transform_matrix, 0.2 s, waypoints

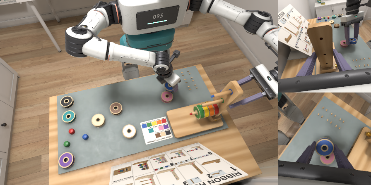R 391 16 71, -8 34 -94, 91 40 7, 63. L 578 176 196, 0 -82 -57, -100 0 0, 60. Base. Camera 779 -252 799, -47 12 -88, 25 97 -1
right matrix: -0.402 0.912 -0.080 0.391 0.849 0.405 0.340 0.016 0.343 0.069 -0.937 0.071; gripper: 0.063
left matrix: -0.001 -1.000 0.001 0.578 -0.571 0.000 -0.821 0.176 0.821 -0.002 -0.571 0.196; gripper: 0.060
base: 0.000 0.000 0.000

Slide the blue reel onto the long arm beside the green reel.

right matrix: -0.323 0.940 -0.111 0.428 0.762 0.328 0.559 0.010 0.562 0.096 -0.822 0.077; gripper: 0.053
left matrix: -0.001 -1.000 0.002 0.578 -0.570 -0.001 -0.822 0.175 0.822 -0.002 -0.570 0.196; gripper: 0.050
